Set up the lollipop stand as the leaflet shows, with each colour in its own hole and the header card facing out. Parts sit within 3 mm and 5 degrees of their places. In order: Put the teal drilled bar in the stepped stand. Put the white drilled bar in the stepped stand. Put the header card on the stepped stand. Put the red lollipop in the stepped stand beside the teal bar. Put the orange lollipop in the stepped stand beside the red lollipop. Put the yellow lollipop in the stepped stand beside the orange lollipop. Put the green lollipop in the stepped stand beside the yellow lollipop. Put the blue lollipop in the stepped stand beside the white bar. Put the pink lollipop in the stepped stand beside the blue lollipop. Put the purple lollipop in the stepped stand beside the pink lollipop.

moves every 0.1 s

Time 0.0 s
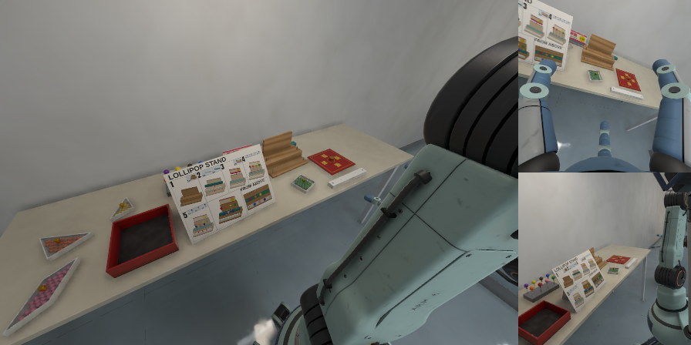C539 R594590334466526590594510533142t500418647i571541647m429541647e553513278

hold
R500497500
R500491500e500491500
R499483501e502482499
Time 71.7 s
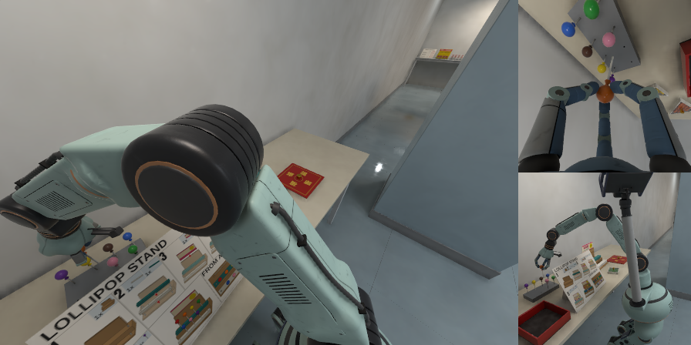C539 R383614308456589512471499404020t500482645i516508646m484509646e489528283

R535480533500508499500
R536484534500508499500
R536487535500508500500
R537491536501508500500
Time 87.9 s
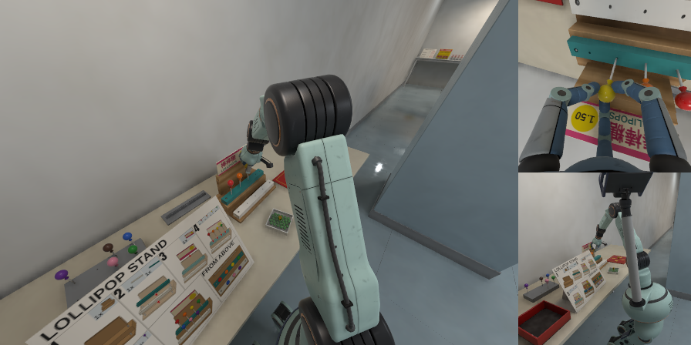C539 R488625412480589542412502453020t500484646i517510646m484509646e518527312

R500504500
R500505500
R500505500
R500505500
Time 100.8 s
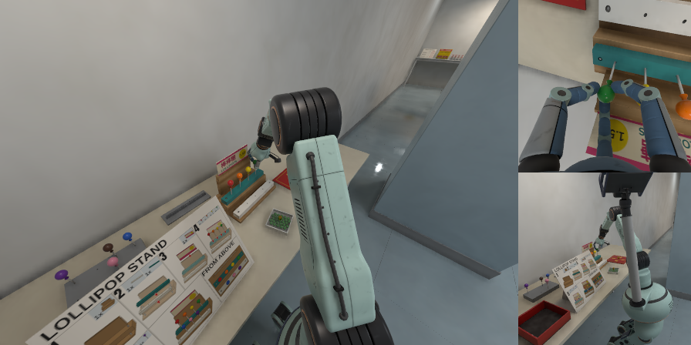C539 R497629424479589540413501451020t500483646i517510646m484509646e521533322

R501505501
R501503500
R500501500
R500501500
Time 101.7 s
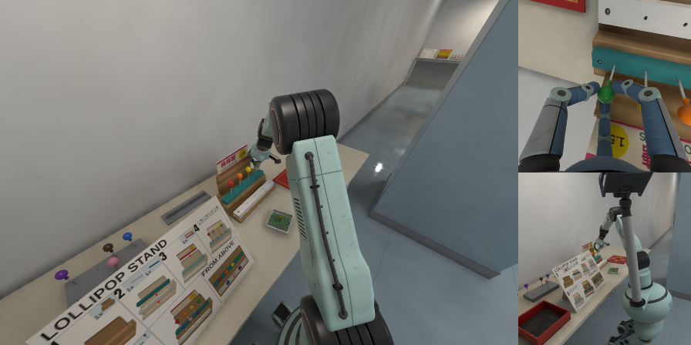C539 R497630424480590539413502451021t500483646i516511646m483510646e521534323

Rt500496500i503501500m498501500
Rt500493500i505502500m496502500
Rt500492500i507503500m494504500
Ri504502500m496503500
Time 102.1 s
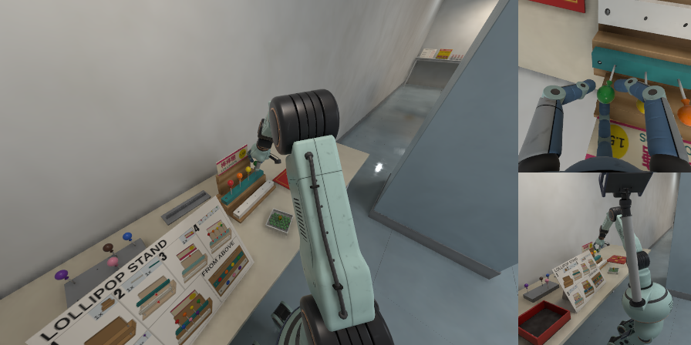C539 R497630424480590539413502451035t500475646i522513646m478513646e521534323

hold
R500497499
R502486494
R502474487
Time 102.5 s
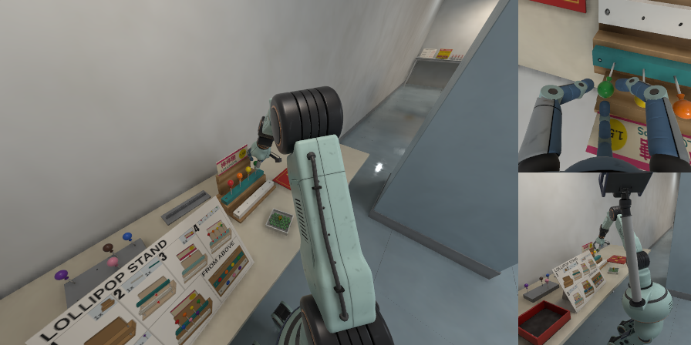C539 R498626422480590539413502451037t500473646i523513646m477513646e521532321

R493467479499500501500
R482465474498499501500
R472467472498498501500
R465470471498498502500
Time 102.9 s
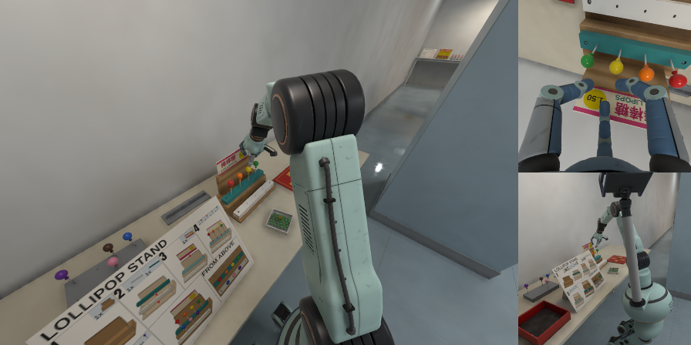C539 R489611411477590538414499449037t500473646i523513646m477514646e520525309

R462475470498498502500
R462480469497498502500
R461487468497498502500
R459492467498498501500
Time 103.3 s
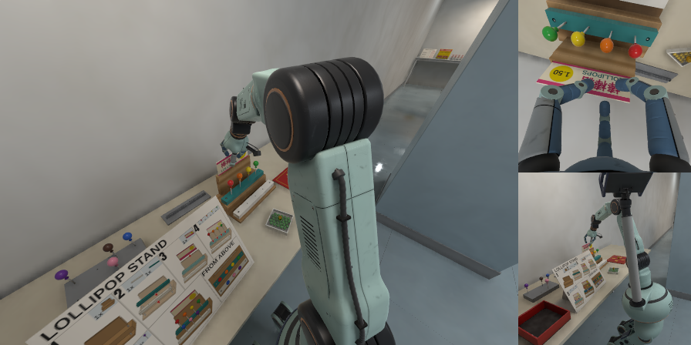C539 R472604397474590534415496447037t500473646i523513646m477514646e518520299

R458497467498498502500
R458502466497498502500
R458503467497498502500
R458504466497498502500
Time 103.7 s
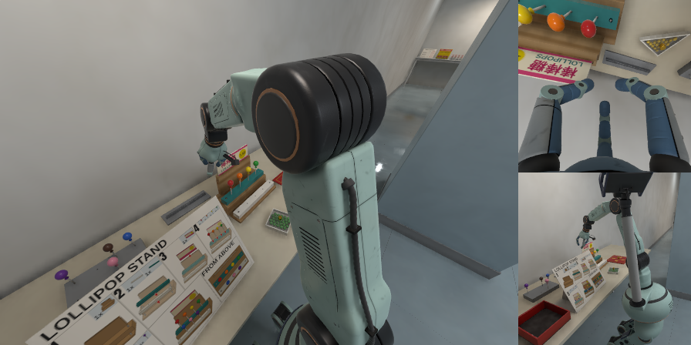C539 R453604381472591531417492445037t500473646i523513646m477514646e516519294

R459504466498498502500
R459503467498498502500
R458503466497498502500
R458504466497498502500
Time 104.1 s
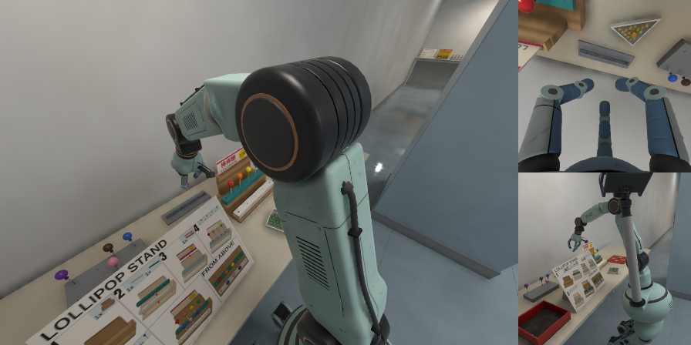C539 R437605368469591527418489444037t500473646i523513646m477514646e512519291

R458505467498498502500
R459506467498498503500
R459509467498498503500
R460513468497498502500
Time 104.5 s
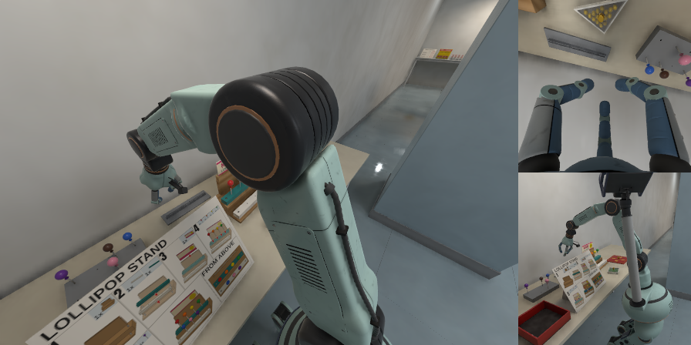C539 R418608353466591524420485442037t500473646i523513646m477514646e506521291

R461518469497497502500
R462524469498497502500
R465528471498498502500
R466531473498498503500
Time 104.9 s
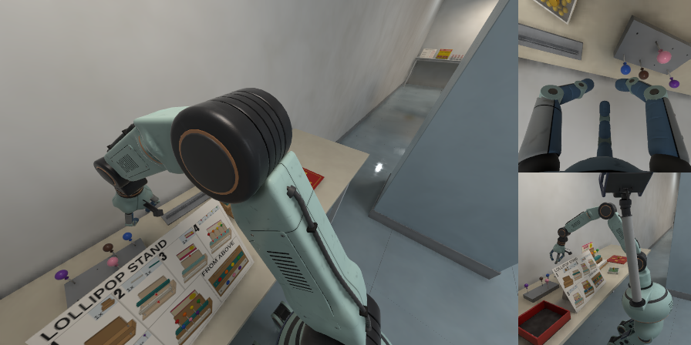C539 R400620338463591520422481440037t500473646i523513646m477514646e496526291

R469532477498498502500
R473531481498499502500
R479529489
R487523497
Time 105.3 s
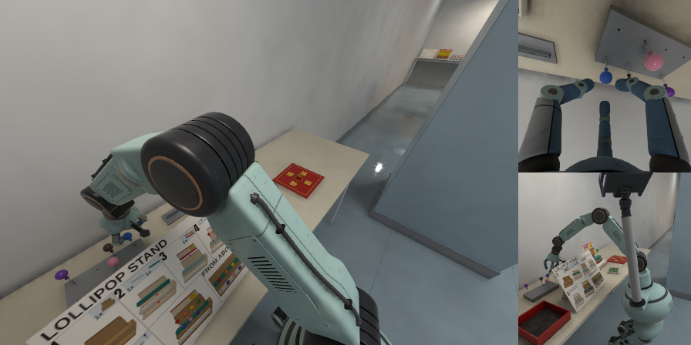C539 R389633331461591517423479439037t500473646i523513646m477514646e485533293

R495511501
R499503500
hold
hold
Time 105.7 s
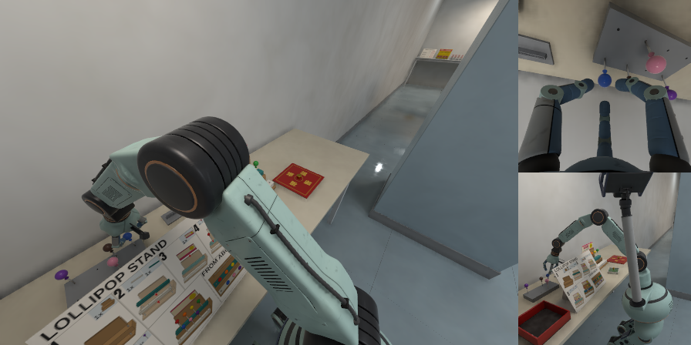C539 R388635331461590517423478439037t500473646i523513646m477514646e483535293

R495511503
R490522505499499500500
R489523505
R492518504
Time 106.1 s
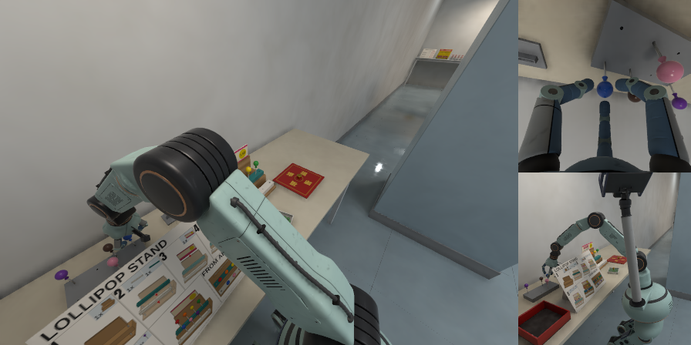C539 R384643333461591516424478439037t500473646i523513646m477514646e479540295

R496509501
R499503500
hold
hold
Rt500505500i497498500m504498500
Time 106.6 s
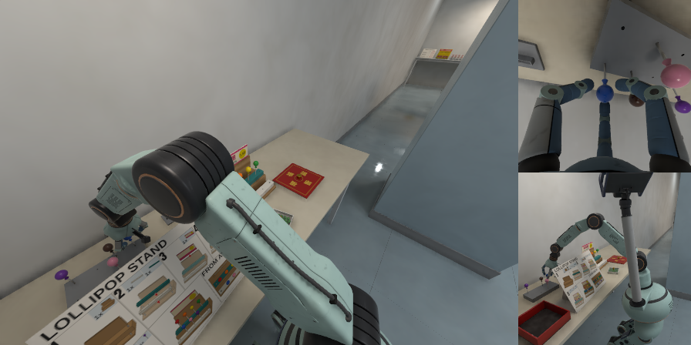C539 R384645333461591516424478439037t500474646i523513646m477513646e477542296

hold
Rt500505500m504498500
Rt500505500i497498500m504497500
Rt500504500i497498500m504497500
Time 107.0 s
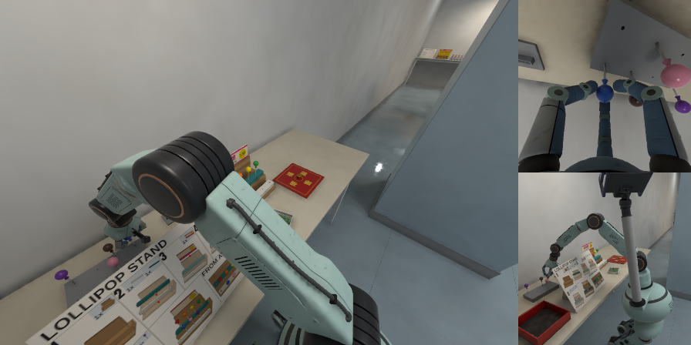C539 R384645333461590516424478439026t500481646i519511646m482511646e477542296

Rt500505500i497498500m504497500
Rt500505500i497498500m504498500
Rt500502499i498499499m503498498
Rt500505497i492496496m508495495
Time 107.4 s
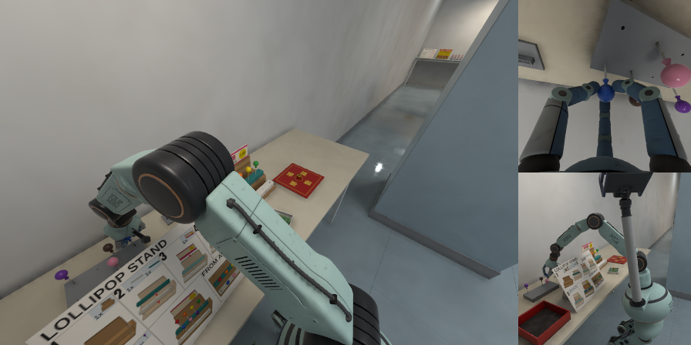C539 R384645333461590516424478439022t500483647i518510646m484510647e477542296

Rt500509495i487493494m513492493
Rt500510495i487493494m513492493
R500498500
R500495500
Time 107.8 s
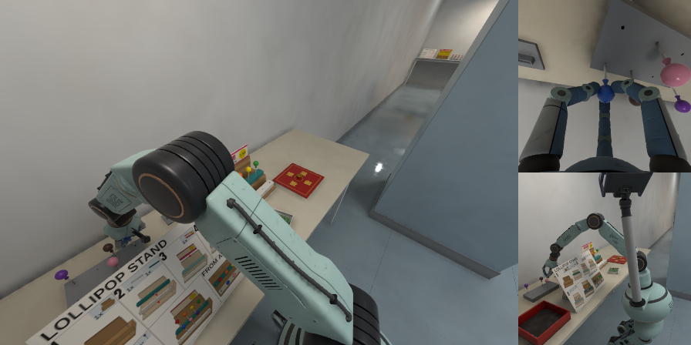C539 R384644333461590516424478439020t500484646i517510646m485509646e477541296

R500485500t500509496
R501473500
R507462503500501500500
R514454507500502500500
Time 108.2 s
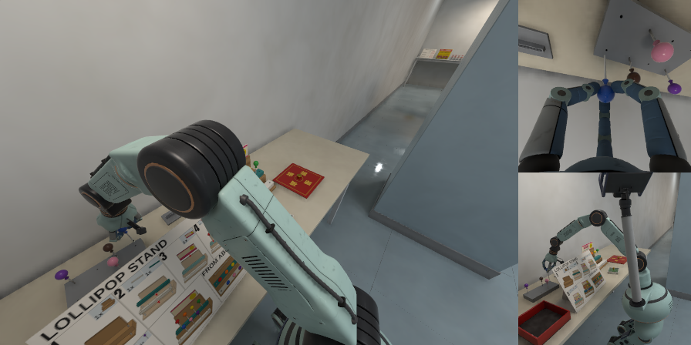C539 R386631334460590517423478440020t500484646i517510646m485509646e482537294

R521455510500503500500
R526456513500504500500
R529459515500505500500
R531463516500505500500
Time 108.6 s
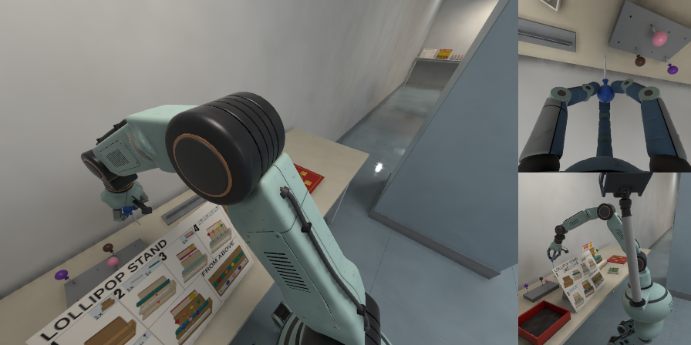C539 R397611340461590519420477445020t500484646i517510646m485509646e494527292

R536468518500505500500
R539474520500505500500
R544483522500505500500
R545492522500505500500
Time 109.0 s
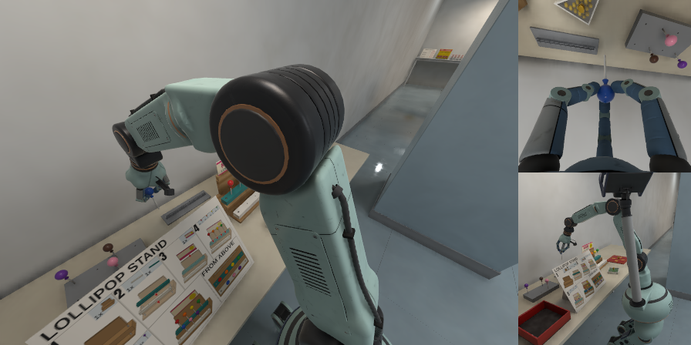C539 R413602348461590522417476450020t500484646i517510646m485509646e507520289

R546498523500505500500
R547502524500504500500
R547504524500504500500
R547504524500505500500
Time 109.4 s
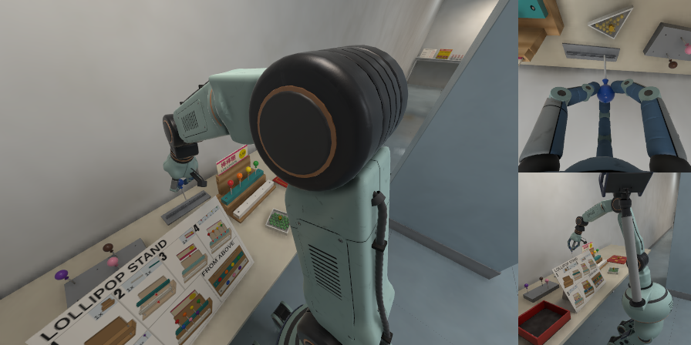C539 R436603360462589524414475456020t500484646i517510646m485509646e516517286

R546504523500505500500
R546504523500505500500
R547506524500505500500
R547509523500505499500
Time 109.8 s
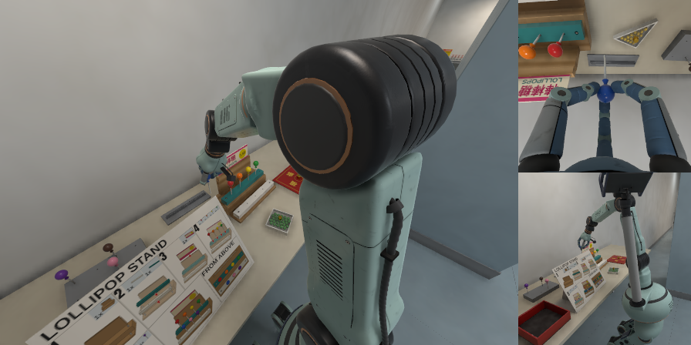C539 R457605370463589527411474463020t500484646i517510646m484509646e521515285

R545514522500505499500
R543519522500505500500
R541526521500505500500
R538530519500504500500
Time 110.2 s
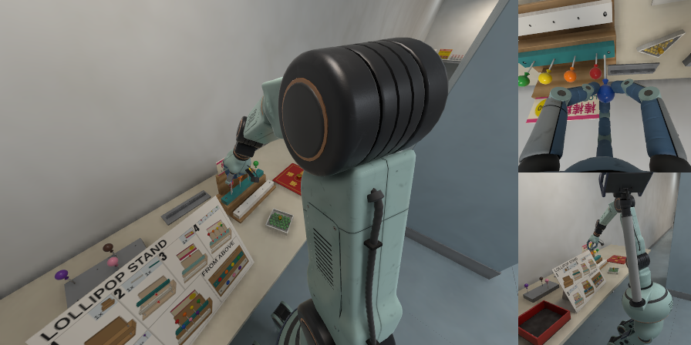C539 R476615380464589529409473469020t500484646i517510646m484509646e522516289

R533532516500504500500
R528533513500504500500
R517529508
R507523503501501499500
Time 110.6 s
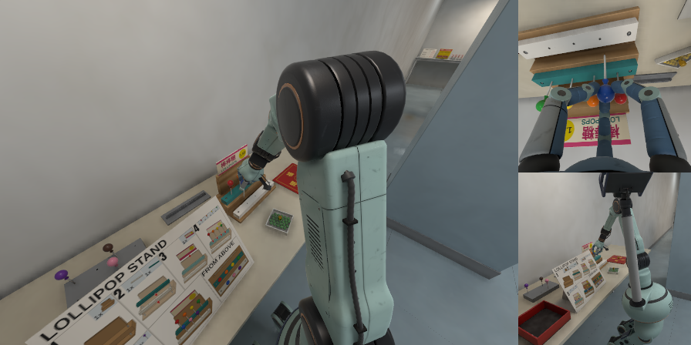C539 R485628384465589530408473473020t500484646i517510646m484509646e521519297

R502512501
R501504500
hold
hold
hold
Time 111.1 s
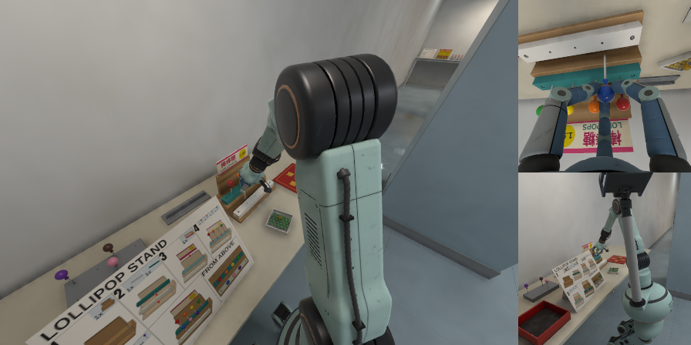C539 R486630385465589531408473473020t500484646i517510646m484509646e521520299

R500502499
R502504499
R502505499
R502505499
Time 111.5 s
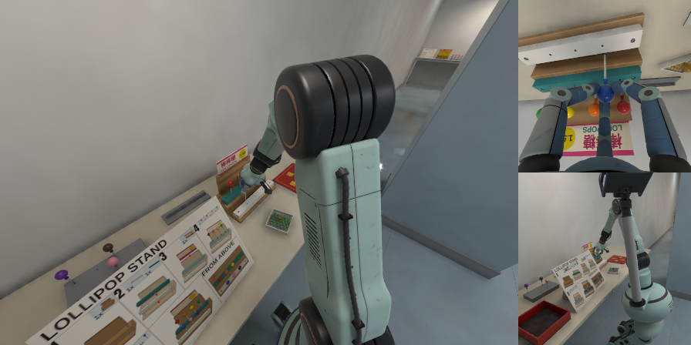C539 R487632384465589531408473473020t500484646i517510646m484509646e521520300

R502505499501500499500
R502505499
R502505499
R503505499
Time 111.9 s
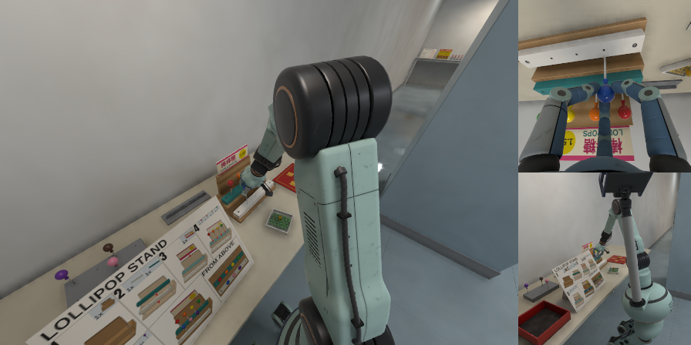C539 R488634384466589531407474473020t500484646i517510646m484509646e521520300

R503505499i487494494m513494494
R502505498
R501504499
R500503500t500507497i489495495m511494495
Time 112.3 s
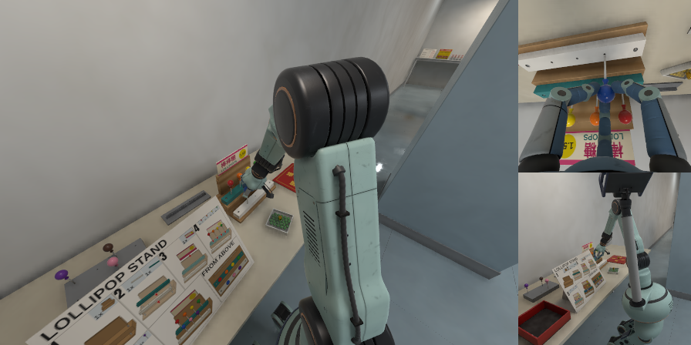C539 R488636384466589532407474473020t500484646i517510646m485509646e521521301

R500504500t500505498i491497496m508495496
R500504500
R500504500
R500505500m509496496
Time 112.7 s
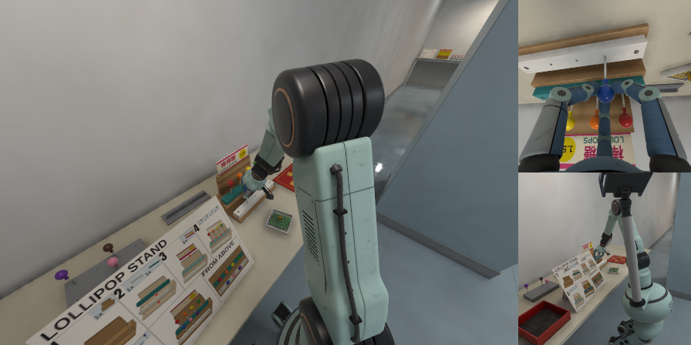C539 R488638384466589532407474473020t500484646i517510646m484509646e521521302

R500506500
R501506500
R501505501500500499500
R501504501
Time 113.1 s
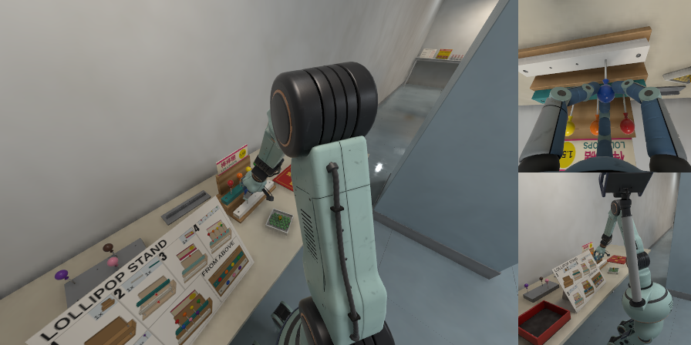C539 R489640384467589532407475473020t500483646i517510646m484509646e520522304

R501504500
R501503500
hold
R500501500
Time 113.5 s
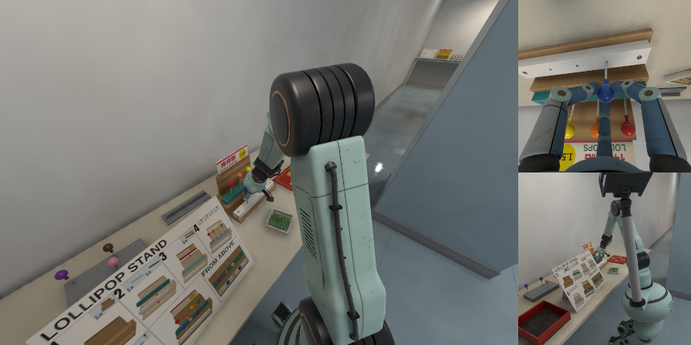C539 R489641384467589532407475473020t500483646i517510646m484509646e520522305

hold
R500500500t500506497i492495496m510496496
R500500500499500499500
Ri491495496m510495495
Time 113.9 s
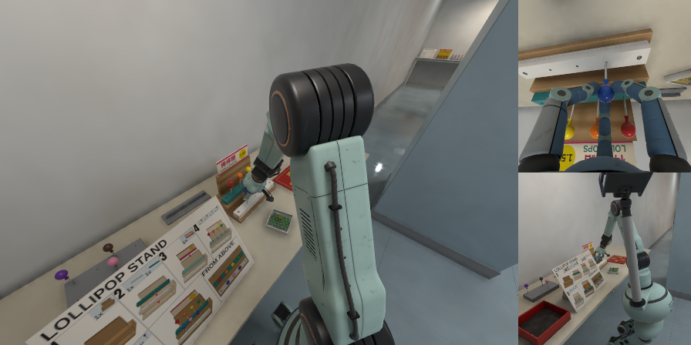C539 R489641384468589531407476473020t500484646i517510646m484509646e520522305

R500499501
hold
R500500500499500499500
hold
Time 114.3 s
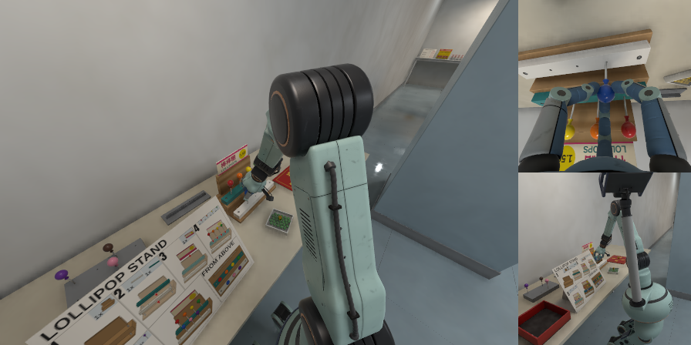C539 R489641384468590530407476473020t500483646i517510646m484509646e520523305

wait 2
R500501500
Rt500507497i490495495m511495495
hold
Rt500508496i489494494
Rm512494494
hold
Rt500506497i491495496m509495496
Rt500502499i497498499m503498499
Rt500499500i501501500m499501500
Rt500497500i503502500m497502500
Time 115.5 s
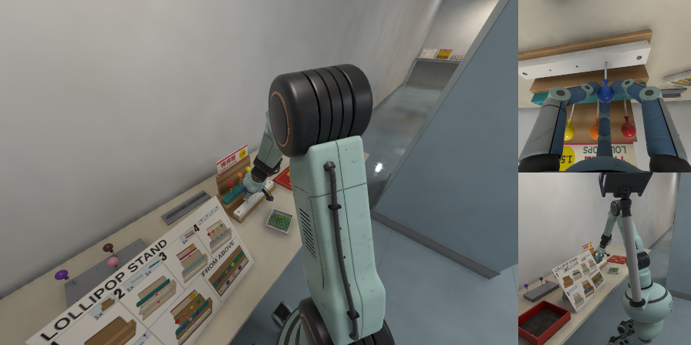C539 R489641384468590530407476473023t500482646i518511646m483510646e520523305

Rt500495500i504502500m496503500
Rt500492500i506503500m494503500
Ri503502501
hold
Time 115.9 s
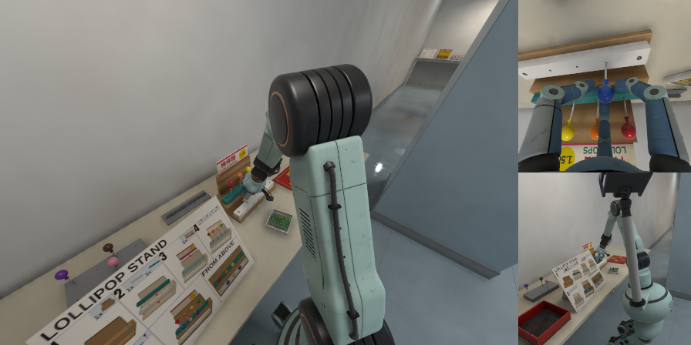C539 R489641384468590530407476473036t500474646i523513646m477513646e520523305

R500498500t500499501
R503488496
R505477492
R497466490501498500500
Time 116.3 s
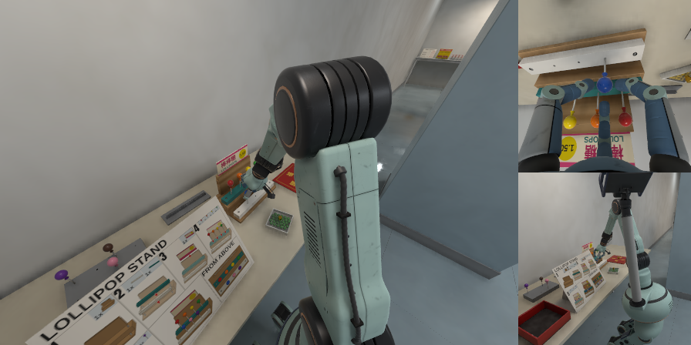C539 R490636382468590530407476473037t500474647i523513646m477513646e521520301

R484460490501495500500
R472460492500494499500
R465463494500494499500
R462464494500493500500
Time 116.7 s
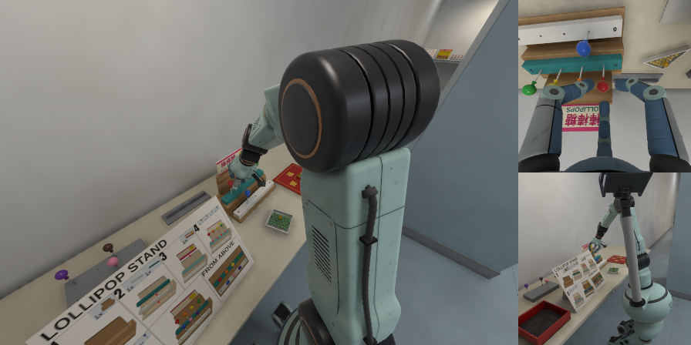C539 R477617378467590528409478464037t500474647i523513646m477513646e522516290

R460467492500492500500
R458471489501492500500
R457477485501493500500
R456484481501492500500
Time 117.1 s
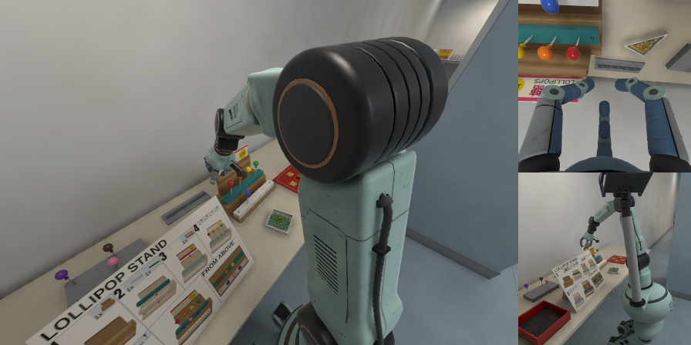C539 R461606373465590526413479455037t500474647i523513646m477513646e521516286

R455490477500492500500
R457497474500493500500
R457502472501493500500
R458505471501493500500
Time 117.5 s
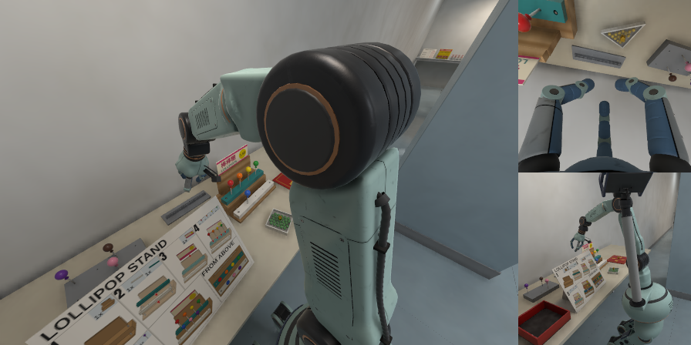C539 R439604360463590523419481444037t500474647i523513646m477513646e518516286

R458506471500493500500
R458506471500493501500
R458506471500493501500
R458506470500493500500
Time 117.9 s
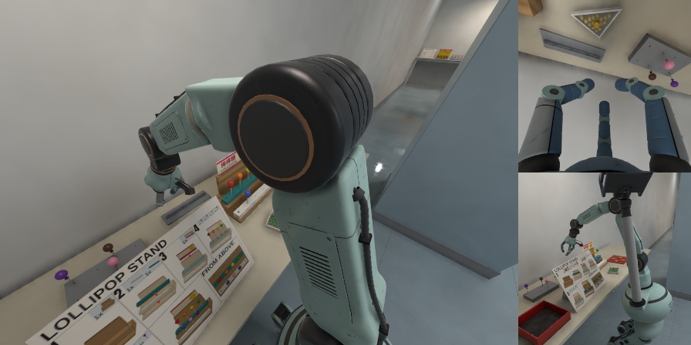C539 R420607347461590520425482436037t500474647i523513646m477513646e511518287

R458507469501493500500
R460509468501493500500
R463512467500492500500
R467517465500492500500
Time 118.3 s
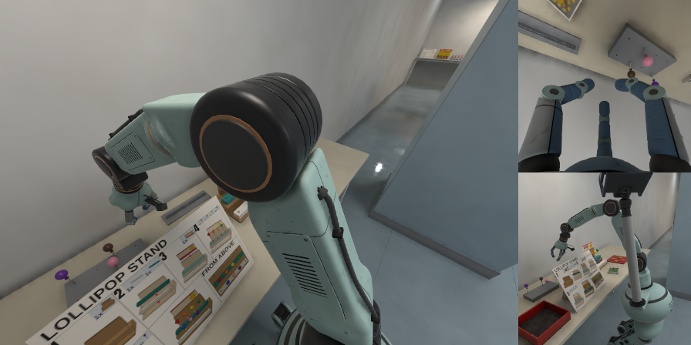C539 R405611335461590517431483429037t500474647i523513646m477513646e502522288

R472522463501493500500
R478527462501493500500
R483530462500493500500
R486531465500493500500
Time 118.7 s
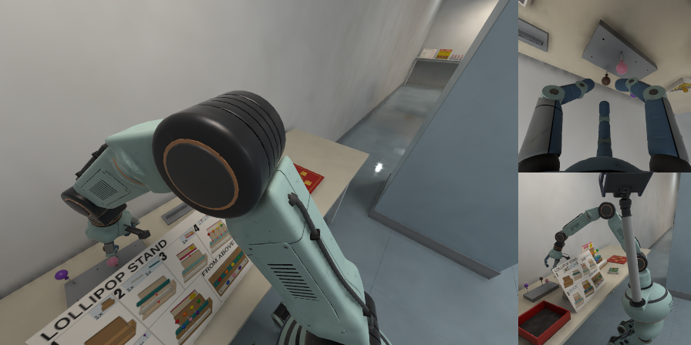C539 R394624316460591513440485421037t500474647i523513646m477513646e494525286

R487530470500494500500
R488527481500496500500
R490523493
R495513500
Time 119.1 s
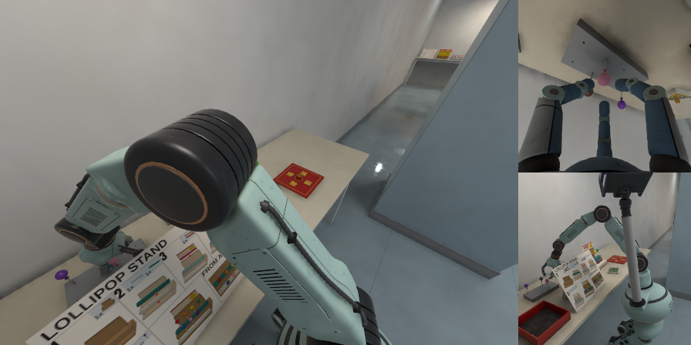C539 R389635309460591512444485419037t500474647i523513646m477513646e487530286

hold
hold
hold
R495511502
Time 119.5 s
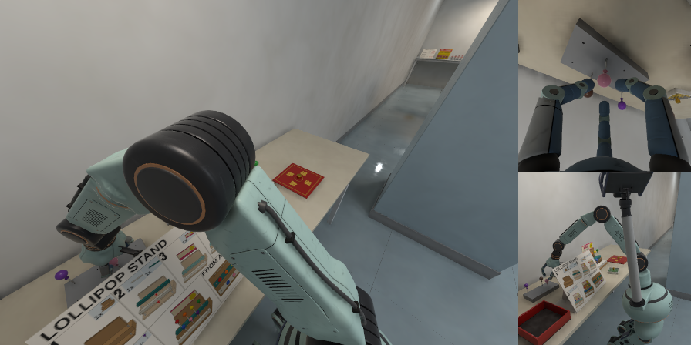C539 R389635310459590511444485419037t500474647i523513646m477513646e486530286

R490521503
R490521504
R492517503
R496509501500501501500
